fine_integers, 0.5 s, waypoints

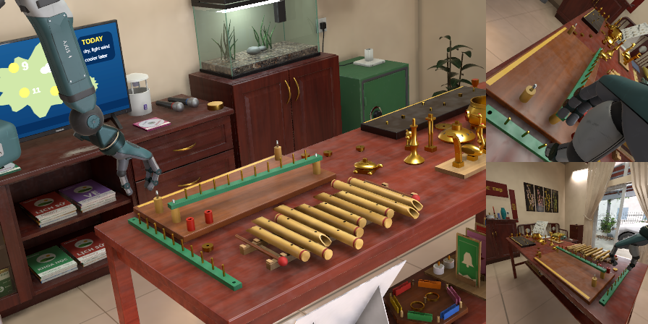R 102 484 920, -4 -2 -100, 17 98 -3, 37, tips 15 21 124, 24 73 126, 6 73 125. Base. Camera 1421 -380 1551, -69 63 -36, 70 70 -10
10186,48364,92012,-2668,-30898,371,3685,1496,2100,12413,2380,7285,12556,640,7284,12542,0,0,0

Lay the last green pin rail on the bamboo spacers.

10152,48388,91999,-2677,-30910,371,3675,1504,2109,12414,2377,7279,12553,634,7284,12550,7684,579,1517
